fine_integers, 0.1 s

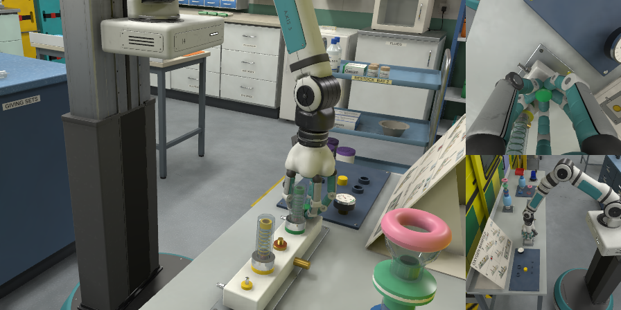R 550 -212 53, 2 -1 -100, 93 -37 2, 18, tips 0 -15 144, 15 -5 144, 10 15 145, -10 15 146, -16 -6 145. Base. Camera 720 -1065 515, -35 86 -38, 92 39 4
55017,-21180,5319,25859,17568,147,1832,0,-1518,14435,1488,-542,14444,968,1509,14540,-993,1546,14562,-1581,-562,14489,0,0,0

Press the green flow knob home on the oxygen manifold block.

54628,-21006,4288,26005,17682,-8,2511,0,1357,12204,-2252,732,10904,-1398,-2005,10866,1466,-1988,10873,2360,740,10920,-4,3,0
